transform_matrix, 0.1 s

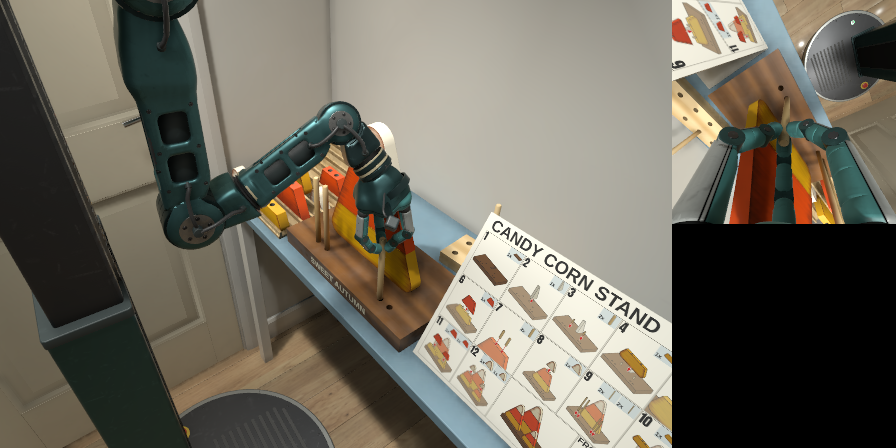R 355 -88 185, 5 -2 -100, -57 82 -5, 5, tips 0 -11 151, 10 6 151, -9 5 151. Base. Camera -55 -629 780, 39 67 -63, 86 -51 -2
matrix: -0.819 -0.572 0.050 0.355 -0.573 0.819 -0.023 -0.088 -0.028 -0.048 -0.998 0.185; gripper: 0.005; thumb: 0.000 -0.011 0.151; index: 0.010 0.006 0.151; middle: -0.009 0.005 0.151
base: 0.000 0.000 0.000

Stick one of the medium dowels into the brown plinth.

matrix: -0.819 -0.571 0.052 0.354 -0.573 0.819 -0.023 -0.087 -0.029 -0.049 -0.998 0.176; gripper: 0.017; thumb: 0.000 0.011 0.137; index: -0.017 -0.011 0.129; middle: 0.017 -0.010 0.130
